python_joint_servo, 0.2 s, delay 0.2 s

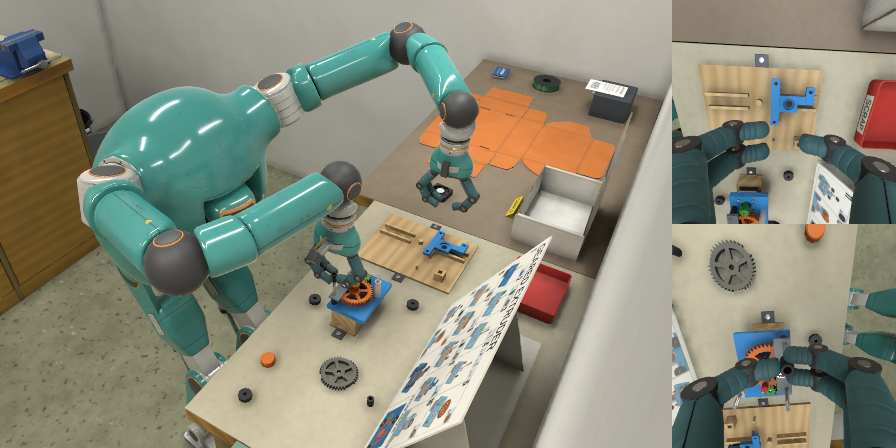R joints 120 48 -75 102 106 -91 -105, 446 -33 971, -4 0 -100, -99 -11 4, 3, tips 0 -11 129, 12 8 131, -12 9 130. L joints 127 81 -95 101 -71 85 50, 509 282 986, 1 0 -100, 99 10 1, 26, tips 0 22 130, 12 -21 131, -12 -21 131. Torso joints 411. Base. Camera 937 -683 1783, -46 62 -64, 80 61 1
right.servo_j([2.092, 0.833, -1.317, 1.783, 1.843, -1.593, -1.840])
right.gripper.move(0.003)
right.move_thumb(0.000, -0.011, 0.129)
right.move_index(0.012, 0.008, 0.131)
right.move_middle(-0.012, 0.009, 0.130)
left.servo_j([2.217, 1.417, -1.662, 1.756, -1.238, 1.486, 0.866])
left.gripper.move(0.026)
left.move_thumb(0.000, 0.022, 0.130)
left.move_index(0.012, -0.021, 0.131)
left.move_middle(-0.012, -0.021, 0.131)
torso.move(0.411)
base.move(0.000, 0.000, 0.000)

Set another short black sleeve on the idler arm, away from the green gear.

right.servo_j([2.072, 0.829, -1.323, 1.784, 1.828, -1.581, -1.843])
right.gripper.move(0.000)
right.move_thumb(0.000, -0.010, 0.128)
right.move_index(0.012, 0.007, 0.130)
right.move_middle(-0.012, 0.008, 0.130)
left.gripper.move(0.027)
left.move_middle(-0.012, -0.021, 0.130)
